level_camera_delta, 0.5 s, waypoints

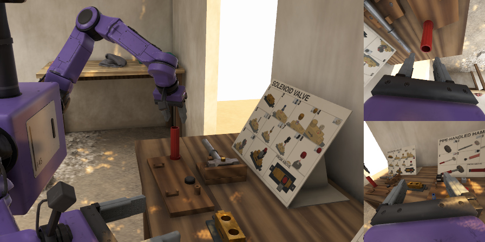R -42 299 417, 84 7 53, 53 2 -85, 94. L -21 346 1064, 17 89 43, -94 1 35, 48. Base. Camera 1329, 0 32 95, 100 0 0

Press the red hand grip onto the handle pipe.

R500500500 L501543502500500500500 B500500500
